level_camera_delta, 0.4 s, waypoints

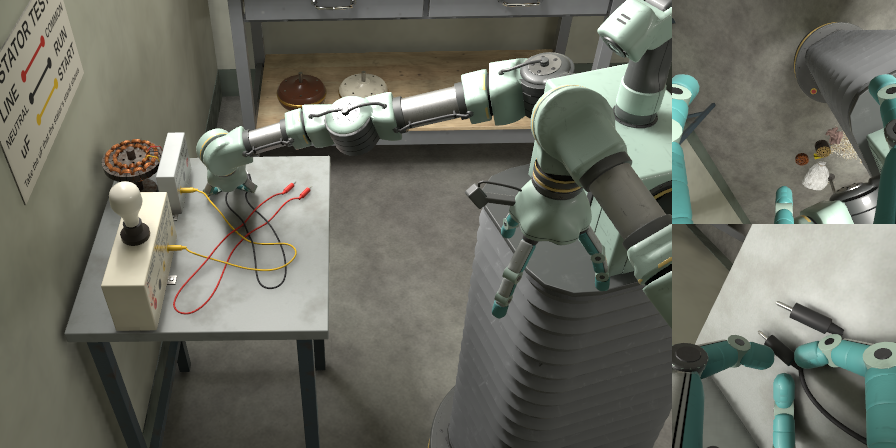R -267 1151 1361, -6 82 57, 9 57 -82, 20, tips 0 -17 133, 16 9 132, -15 9 132. L 245 734 680, 0 100 0, -29 0 96, 142, tips 0 82 147, 71 -41 147, -71 -41 147. Base. Camera 1160, -1 69 73, 100 2 0

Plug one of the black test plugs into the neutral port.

R501505502500500500487t500507500i494498500m506497500 L499500500 B500500500
